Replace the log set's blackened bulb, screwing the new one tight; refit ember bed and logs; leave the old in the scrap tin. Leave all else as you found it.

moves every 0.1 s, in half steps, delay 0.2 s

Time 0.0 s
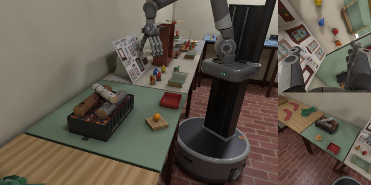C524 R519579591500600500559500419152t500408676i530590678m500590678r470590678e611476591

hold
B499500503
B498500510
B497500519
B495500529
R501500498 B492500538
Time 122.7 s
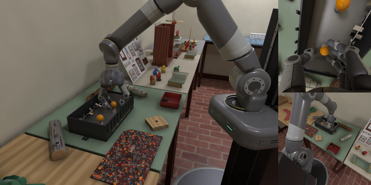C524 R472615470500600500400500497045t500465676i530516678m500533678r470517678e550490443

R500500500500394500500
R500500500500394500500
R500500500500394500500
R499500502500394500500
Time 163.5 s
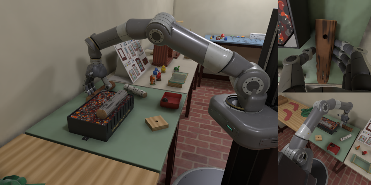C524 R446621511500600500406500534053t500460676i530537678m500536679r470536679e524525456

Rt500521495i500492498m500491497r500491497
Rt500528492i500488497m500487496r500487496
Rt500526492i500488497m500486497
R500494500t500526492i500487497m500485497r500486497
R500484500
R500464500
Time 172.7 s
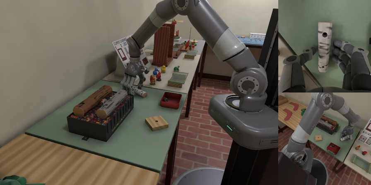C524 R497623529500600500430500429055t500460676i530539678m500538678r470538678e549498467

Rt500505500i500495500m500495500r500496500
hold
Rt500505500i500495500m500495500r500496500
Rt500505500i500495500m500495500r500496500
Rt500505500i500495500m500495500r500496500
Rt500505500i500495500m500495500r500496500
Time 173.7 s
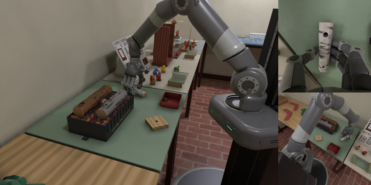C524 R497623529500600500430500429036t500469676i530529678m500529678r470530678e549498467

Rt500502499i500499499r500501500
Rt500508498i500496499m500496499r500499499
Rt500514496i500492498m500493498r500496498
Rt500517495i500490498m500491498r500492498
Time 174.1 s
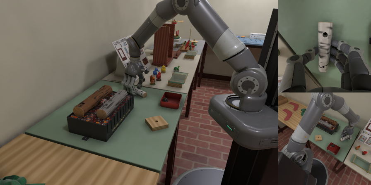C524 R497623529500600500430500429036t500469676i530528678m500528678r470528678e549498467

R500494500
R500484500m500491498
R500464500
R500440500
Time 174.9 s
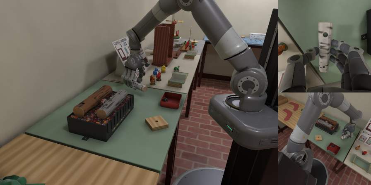C524 R497611529500600500430500429033t500471676i530527678m500527678r470528678e554493464

R480408456
R470424436500502500500
R464442425499504497500
R459462413499504497500
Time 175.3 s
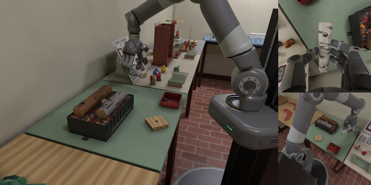C524 R494589523499600500429500430033t500471676i530527678m500527678r470528678e560486456

R457480408500504500500
R456492405500504500500
R454496404498504499500
R455500403498504499500
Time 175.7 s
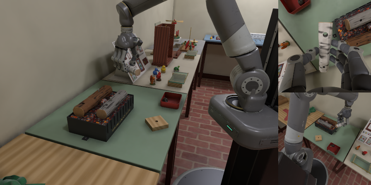C524 R486580505500600501427500432033t500471676i530527678m500527678r470528678e562483448

R457500403500504500500
R456500405500504500500
R454500404497504501500
R456502405497504501500
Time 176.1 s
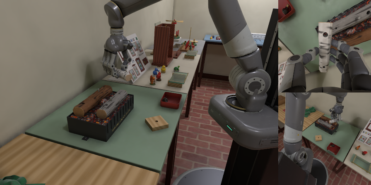C524 R476579483500600500425500434033t500471676i530527678m500527678r470528678e561483441

R463510416500504500500
R472530437
R481540463
R492532486
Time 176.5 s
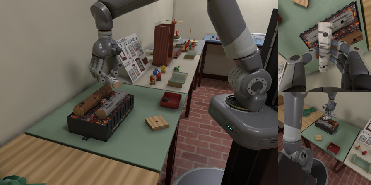C524 R466580463500600500422500437033t500471676i530527678m500527678r470528678e557485435

R499518496
R503508499499500502500
hold
hold
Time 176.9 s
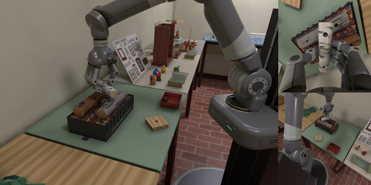C524 R464588458501600500422500437033t500471676i530527678m500527678r470528678e554487433

hold
hold
R499502502500502500500
R501506503500504500500
R502510501
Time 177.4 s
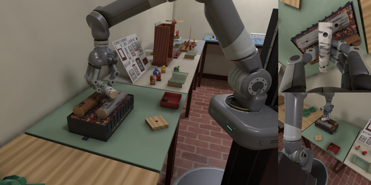C524 R464588458500600500422500437033t500471676i530527678m500527678r470528678e554487433

R500510500
R500514500
R500518500
R500518500
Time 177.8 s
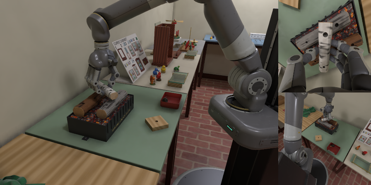C524 R464590458500600500421500438033t500471676i530527678m500527678r470528678e554487433

R500514500
R500508500
hold
hold
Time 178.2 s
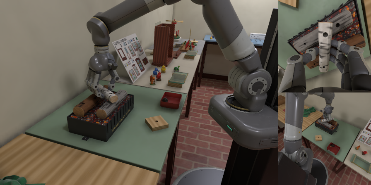C524 R464594458500600500421500438033t500471676i530527678m500527678r470528678e553488433

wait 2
Rt500507498i500495499m500495499r500496499
R500498500t500499500i500499500m500499500r500499500
Rt500498500i500502500m500502500r500502500
R500496500t500498500i500503500m500503500r500503500
Rt500497500i500504500m500504500r500504500
R500492500t500493500i500508500m500508500r500508500
R500484500t500492500i500509500m500508500
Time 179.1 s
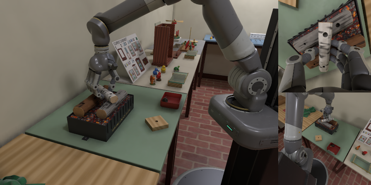C524 R464593458500600500421500438038t500468676i530529678m500529678r470530678e553488433

R502474501
R502452501r500503500
R505430498
R526420488
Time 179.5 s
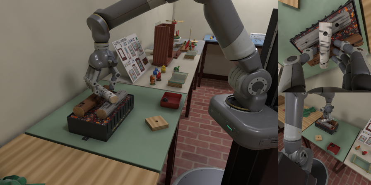C524 R464589458500600500421500438053t500461676i530538679m500537678r470537678e554487433

R551424476
R574442465
R587462459
R585476461
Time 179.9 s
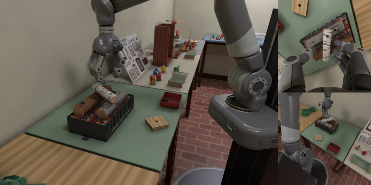C524 R472572454499600500421499438054t500460676i530538679m500538678r470538678e564481433

R572482467
R549488477
R528494487
R513498494
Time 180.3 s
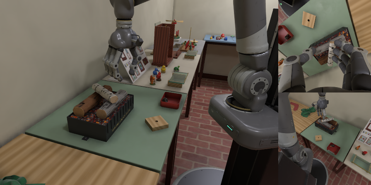C524 R489567446499600500421499438054t500460676i530538679m500538678r470538678e583474432

hold
hold
R500500500
hold
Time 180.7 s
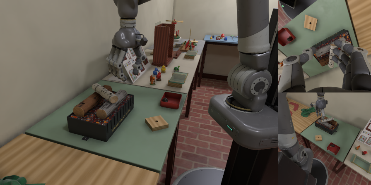C524 R492566445500600500421500438054t500460676i530538679m500538678r470538678e587473432

hold
hold
hold
hold
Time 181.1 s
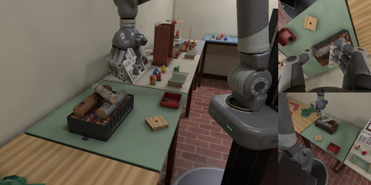C524 R492566445500600500421500438054t500460676i530538679m500538678r470538678e587473432

hold
hold
hold
hold
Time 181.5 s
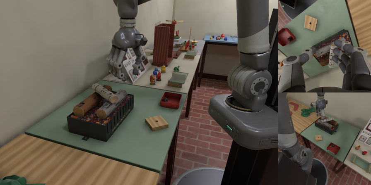C524 R492566445500600500421500438054t500460676i530538679m500538678r470538678e587473432

done
